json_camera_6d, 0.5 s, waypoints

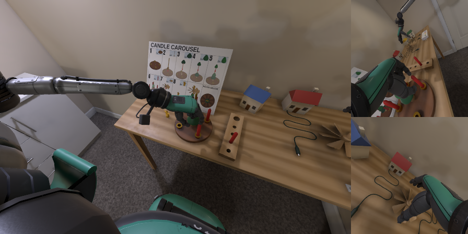R 606 17 388, 6 64 76, 38 -72 58, 96, tips 15 -12 123, 21 106 124, 4 107 125, -13 107 122, -28 104 102. L 70 23 441, 40 60 69, -92 23 33, 20, tips 15 -21 124, 16 -70 126, 6 -43 74, -10 -40 66, -21 -39 59. Base. Head 23 42. Camera 473, -6 -64 -76
{"right": {"position": [0.606, 0.017, 0.388], "rotation": [-0.923, -0.254, 0.289, 0.380, -0.721, 0.580], "gripper": 0.096, "thumb": [0.015, -0.012, 0.123], "index": [0.021, 0.106, 0.124], "middle": [0.004, 0.107, 0.125], "ring": [-0.013, 0.107, 0.122], "little": [-0.028, 0.104, 0.102]}, "left": {"position": [0.070, 0.023, 0.441], "rotation": [-0.042, 0.769, -0.638, -0.915, 0.226, 0.333], "gripper": 0.020, "thumb": [0.015, -0.021, 0.124], "index": [0.016, -0.070, 0.126], "middle": [0.006, -0.043, 0.074], "ring": [-0.010, -0.040, 0.066], "little": [-0.021, -0.039, 0.059]}, "base": [0.000, 0.000, 0.000], "head": [0.399, 0.737]}

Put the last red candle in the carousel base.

{"right": {"position": [0.606, 0.017, 0.387], "rotation": [-0.927, -0.250, 0.280, 0.371, -0.724, 0.582], "gripper": 0.096, "thumb": [0.015, -0.012, 0.123], "index": [0.021, 0.106, 0.124], "middle": [0.004, 0.106, 0.125], "ring": [-0.013, 0.107, 0.122], "little": [-0.028, 0.104, 0.102]}, "left": {"position": [0.105, -0.022, 0.375], "rotation": [0.248, 0.735, -0.631, -0.922, 0.379, 0.079], "gripper": 0.028, "thumb": [0.015, -0.017, 0.124], "index": [0.015, -0.077, 0.126], "middle": [0.006, -0.043, 0.074], "ring": [-0.010, -0.040, 0.065], "little": [-0.021, -0.039, 0.059]}, "base": [0.000, 0.000, -0.001], "head": [0.398, 0.737]}
